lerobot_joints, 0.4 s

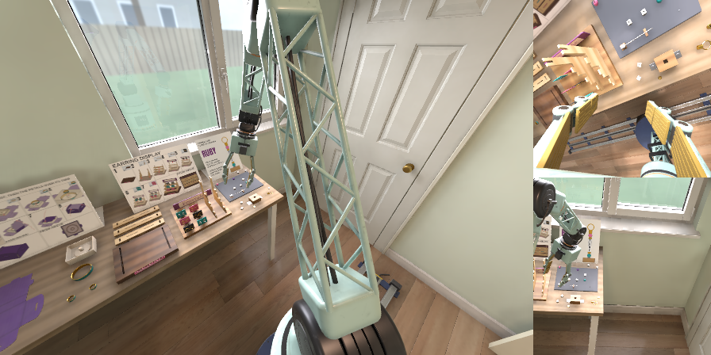R joints 22 35 107 21 48 -2, 704 -173 222, -2 30 -95, -58 -78 -24, 101. Torso joints 146. Base. Camera 48 156 790, 62 -50 -60, -62 -78 0
{"j1.pos": 22.1, "j2.pos": 34.6, "j3.pos": 106.8, "j4.pos": 21.4, "j5.pos": 48.5, "j6.pos": -2.3, "grip.pos": 58, "t1.pos": 146.3, "forward.pos": 0.0, "left.pos": 0.0, "turn_left.pos": 0.0}

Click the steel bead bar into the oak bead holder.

{"j1.pos": 25.4, "j2.pos": 41.1, "j3.pos": 99.5, "j4.pos": 28.9, "j5.pos": 54.9, "j6.pos": 6.4, "grip.pos": 23, "t1.pos": 146.3, "forward.pos": 0.0, "left.pos": 0.2, "turn_left.pos": 0.0}
